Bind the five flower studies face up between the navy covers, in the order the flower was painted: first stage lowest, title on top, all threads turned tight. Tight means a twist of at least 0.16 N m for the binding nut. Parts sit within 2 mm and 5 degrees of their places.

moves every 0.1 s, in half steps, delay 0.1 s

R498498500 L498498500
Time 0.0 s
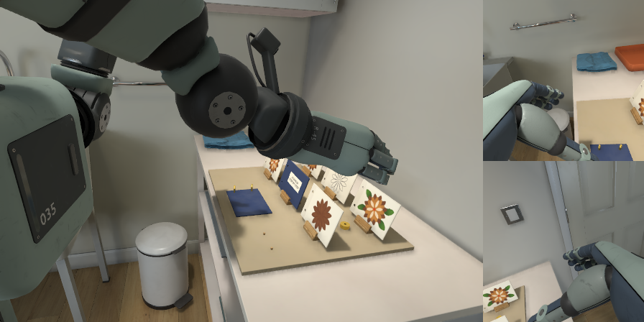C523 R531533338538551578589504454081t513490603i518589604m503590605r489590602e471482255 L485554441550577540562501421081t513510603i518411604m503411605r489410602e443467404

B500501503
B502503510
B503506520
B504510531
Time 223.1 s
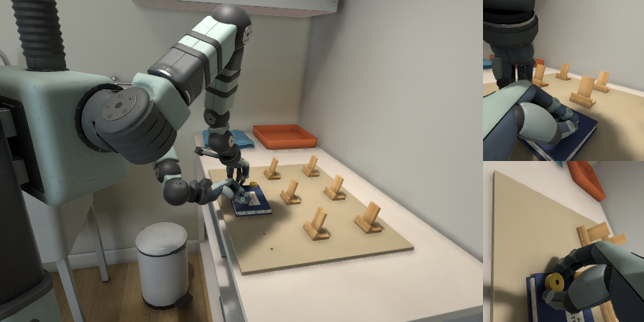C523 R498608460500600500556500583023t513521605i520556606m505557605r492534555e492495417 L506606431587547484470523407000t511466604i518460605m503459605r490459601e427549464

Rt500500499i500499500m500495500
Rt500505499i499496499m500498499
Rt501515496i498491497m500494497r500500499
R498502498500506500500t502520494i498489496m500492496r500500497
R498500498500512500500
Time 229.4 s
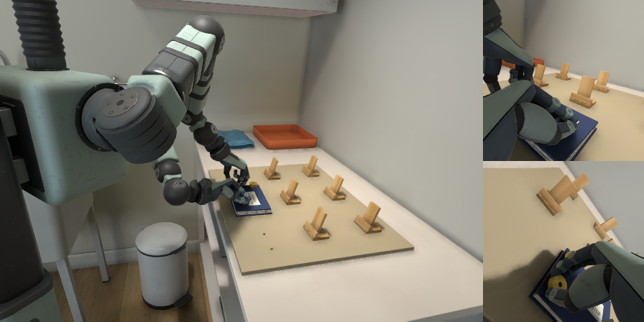C523 R497608461500600500598500519015t510525604i520548604m506555606r492535547e477500428 L506606431587546484470523407000t511466604i518461605m503459605r490459601e427549464

R502500492498536500500i498492497m498484493r499501499
R502500490498528500500
R502500490498520500500t499518492i499495498m499484492
Rt497513494i499492497m500489495
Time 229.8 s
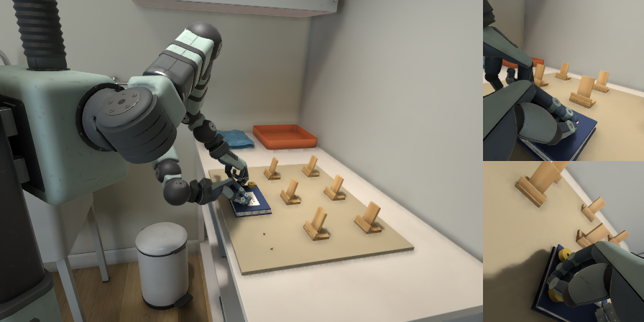C523 R498608461501600500600499496000t519537601i518545603m505548603r491536547e475503430 L506606431587546484470523407000t511467604i518460605m503459605r491461600e427549464

Rm500493497
R498500496m499494498
Rt498511495i499489496m499493498
hold
Rt497503499i499495498m500499499r500500502
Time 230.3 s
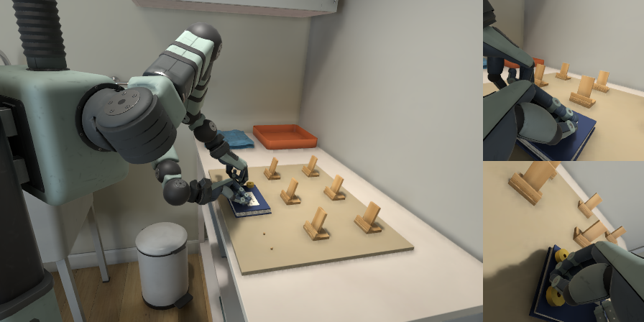C523 R498608461501600500600499493000t518540600i520546604m505545603r491536546e475503430 L506606431587547484470523407000t511467604i518460605m503459605r491461600e427549464

Rt496488503i500506500m500509501r501499504
Rt495478504i500514501m500516502r501497506
Rt495476504i500514500m500516502r501498506
Rt493475504i500510501r500500505
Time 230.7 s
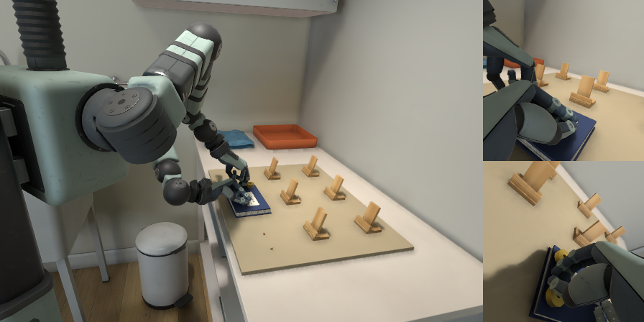C523 R498608461501600500600499493009t518533601i521554605m505556605r492534551e475503430 L506606431587547484470523407000t511467604i518460605m503459605r491461600e427549464

Rt491477502m500504500r500500503
Rt490480501
Rt493489499
Rt500502500
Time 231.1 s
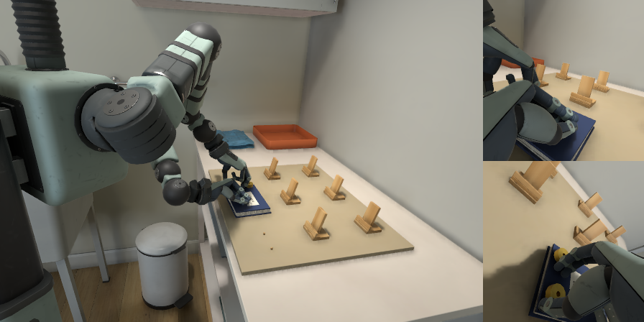C523 R497608460501600499600499493041t510508604i520561606m505562605r492533555e475503430 L506606431587547484470523407000t511467604i518460605m503459605r491460600e427549464

Rt503509500
hold
Rt502506500
Rt501504500
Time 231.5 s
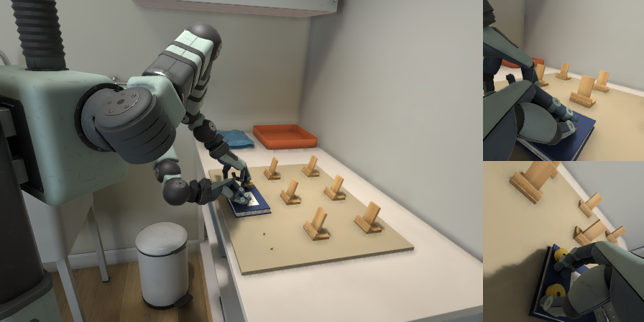C523 R497608460500600499600500494035t512514604i520561606m505562605r492533555e475503430 L506606431587547484470523407000t511466604i518460605m503459605r491461600e427549464

Rt501505500
Rt501505500 Li500499500
Rt501505500
Rt501500500i499505499m500504500
R502498500t501498500i499506499m500506500
R500492500t501497500i500505500
R498486500i500504500
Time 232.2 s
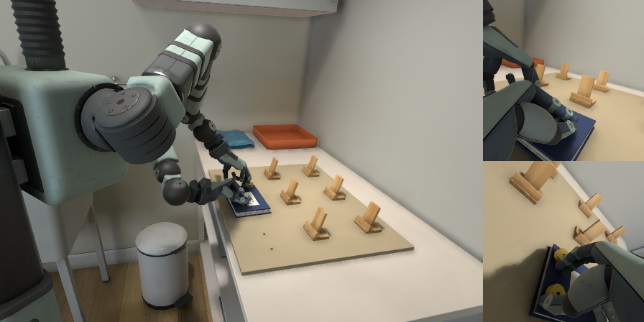C523 R497608460500600499600499494040t513513605i519565605m505566605r492533555e475503430 L506606431587547484470523407000t511466604i518460605m503459605r491461600e427549464

R500480502t500498500
R506472506i500501500
R516470510
R524476516
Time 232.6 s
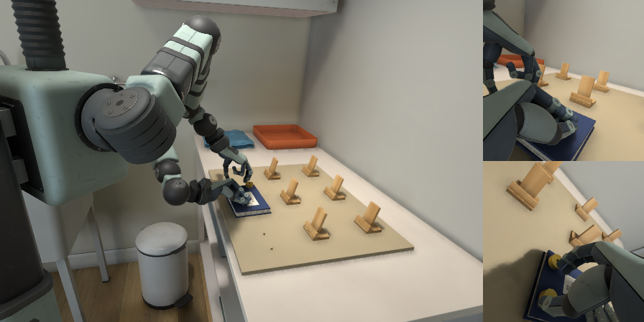C523 R498603461501600499600499494044t513511605i520568605m505568605r492533555e475500428 L506606431587547484470523407000t511466604i518460605m503459605r491461600e427549464

R524484516
R518490512
R512494508 Li501498500
hold
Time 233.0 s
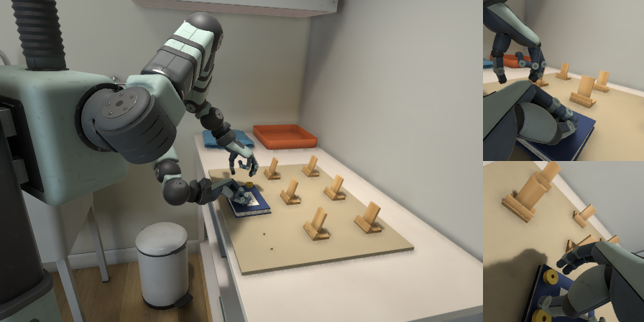C523 R503600465500600499600500494044t513511605i520568605m505568605r492533555e476498427 L506606431587547484470523407000t511466604i518460605m503459605r491461600e427549464

hold
Li500498500
Li500498500
R498500498500498500500t500504500i500496500m500497500 Li500498500
R496502498500494500500i500498500m500499500
R494502494500486500500t500512498i500495499m500495499r500501499
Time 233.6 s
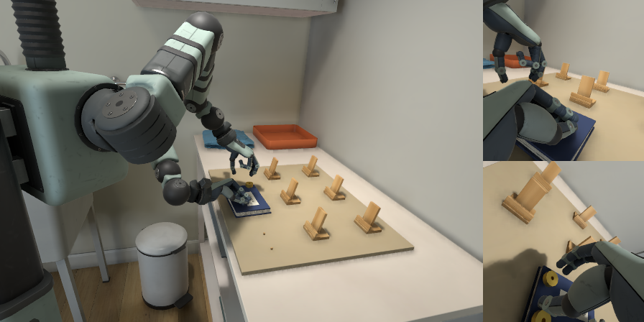C523 R503600465500600499600499495041t513513605i520566605m505567605r492533555e476498427 L506606431587547484470523407000t511466604i518460605m503459605r491461600e427549464

R490504490500476500500t499501500i500498500m500498500r499500500
R486506488502468500500t500505499i500497500m500497500
R484506488500466500500t500496501i500500501m500499501r500500501
R486506488500464500500
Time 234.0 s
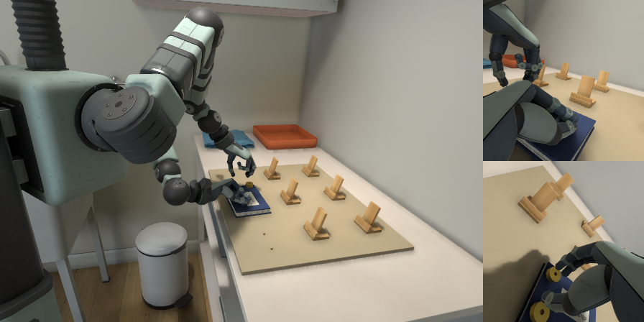C523 R500601463501600500599499514032t513519604i520563605m505564605r491534555e477496426 L506606431587547484470523407000t511466604i518460605m503459605r491461600e427549464

R486508488500464500500
R486508486500464500500
R484506486500464500500
R486506488500464500500
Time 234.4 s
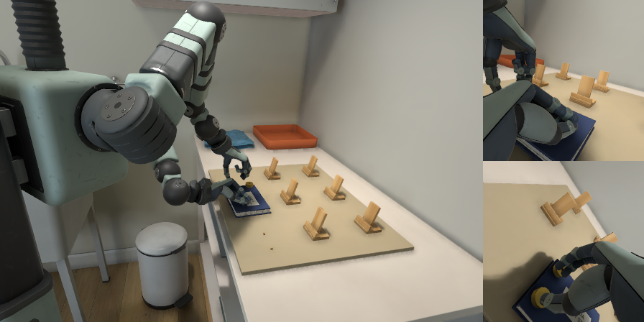C523 R497602460501600500592499540035t513515605i520564606m505563605r492534556e478494423 L506606431587547484470523407000t511466604i518460605m503459605r491461600e427549464

R488508490500466500500
R492508492500466500500
R496508494500464500500
R498510496500464500500
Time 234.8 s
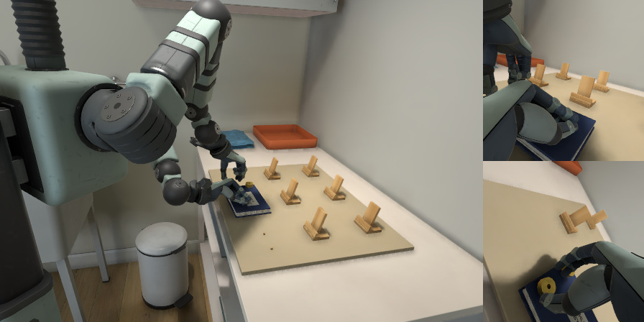C523 R495604458501600500578499563035t513515605i520564606m505563605r492534556e481492421 L506606431587547484470523407000t511466604i518460605m503459605r491461600e427549464

R500512498500464500500
R500512498500464502500e550508475
R500510498498464502500e552510473
R500510498500466500500t500502500i500498500m500498500e546510475
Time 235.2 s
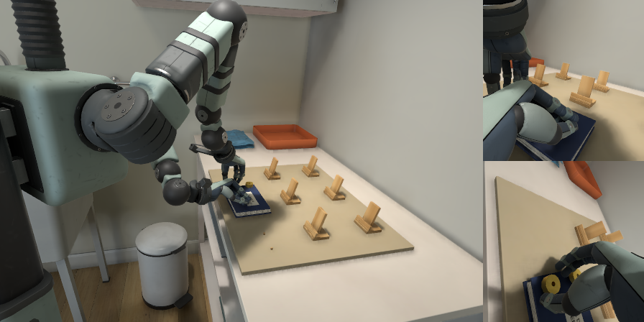C523 R494606458500600500558500582035t513515605i520564606m505563605r492534556e489493417 L506606431587547484470523407000t511466604i518460605m503459605r491461600e427549464

R502510500500470498500e540512477
R500508500500476500500e532510479
R502504500500482500500
R500502500500490500500 Li500499500
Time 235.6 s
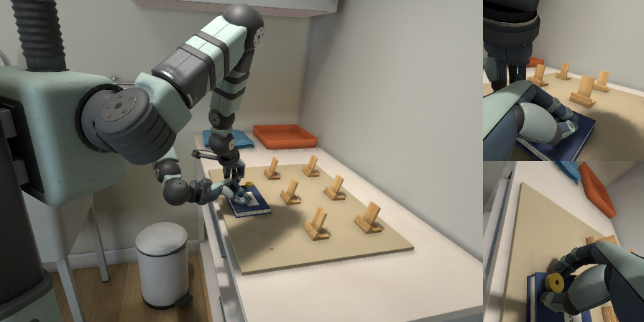C523 R494608458500600500540500592032t513517605i520562606m505561605r492534556e498495412 L506606431587547484470523407000t511466604i518460605m503459605r491461600e427549464

hold
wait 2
R500500498t500504500i500495500m500496500
R500498496t500506500i500494500m500495500
Ri500493500m500495500
